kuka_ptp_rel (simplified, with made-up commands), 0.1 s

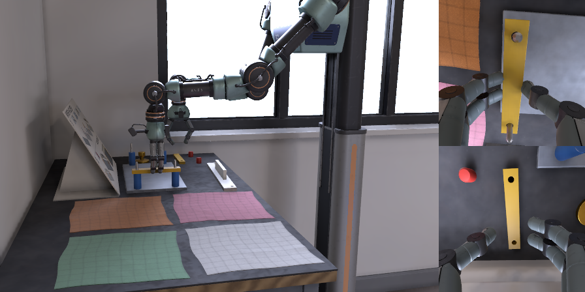R joints 10 3 89 3 -99 -4, 475 -256 82, 0 0 -100, 100 7 0, 39, tips 0 -28 145, 12 28 146, -12 27 146. L joints 36 -7 50 -6 -85 97, 597 168 78, 1 0 -100, 5 -100 0, 19, tips 0 19 146, 12 -17 146, -12 -17 146. Torso joints 856. Base. Camera 685 1587 426, -20 -96 -19, -98 20 1

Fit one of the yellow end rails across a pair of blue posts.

R: PTP_REL {A1 -0.01, A2 -0.08, A3 -0.68, A4 -0.08, A5 0.68, A6 -0.03}
R: GRIP(34.8)
R: SET_thumb({thumb_x 0.0, thumb_y -2.4, thumb_z 1.0})
R: SET_index({index_x 0.0, index_y 1.4, index_z 0.5})
R: SET_middle({middle_x 0.0, middle_y 2.5, middle_z 0.6})
L: GRIP(22.8)
L: SET_thumb({thumb_x 0.0, thumb_y 1.4, thumb_z 0.1})
L: SET_index({index_x 0.0, index_y -1.4, index_z 0.0})
L: SET_middle({middle_x 0.0, middle_y -1.4, middle_z 0.1})
